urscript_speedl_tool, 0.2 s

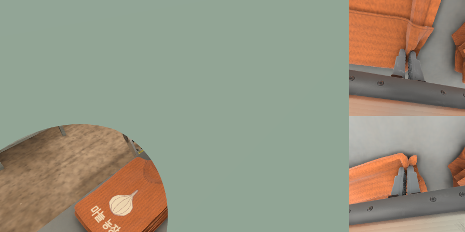R 28 732 667, 0 100 0, -66 0 -75, 4. L -137 733 798, 0 100 -1, -66 0 -75, 8. Base. Camera 750, -4 56 83, 100 8 0

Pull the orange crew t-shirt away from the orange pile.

speedl(in_tool([-0.004, 0.011, -0.020, 0.04, -0.01, -0.02]), a=5) # right
rq_move(152) # right
speedl(in_tool([0.000, 0.000, 0.000, 0.00, 0.00, 0.00]), a=5) # left
rq_move(242) # left
set_base([0.000, 0.000, 0.00])
